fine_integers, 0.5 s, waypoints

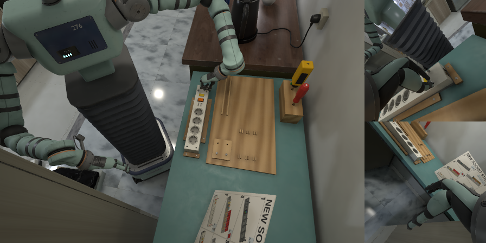R 439 -50 109, 0 0 -100, 47 88 0, 81, tips 13 -10 103, 18 89 104, 3 90 105. L 218 439 70, -2 -4 -100, 40 91 -5, 0, tips 12 -29 104, 13 -48 105, 5 -37 61. Base. Camera 769 163 819, -50 12 -86, 38 92 -9
43853,-4971,10888,7618,30465,19,8060,1262,-1037,10329,1783,8900,10427,340,8964,10528,21775,43945,6988,-6441,-30669,735,49,1240,-2925,10439,1339,-4795,10508,526,-3673,6127,0,0,0

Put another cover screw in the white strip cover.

43863,-4967,10879,7617,30468,27,8060,1258,-1031,10331,1785,8896,10429,337,8960,10529,21743,43840,6754,-6435,-30673,732,0,1260,-3098,10392,1319,-4679,10513,516,-3652,6143,-2,1,4
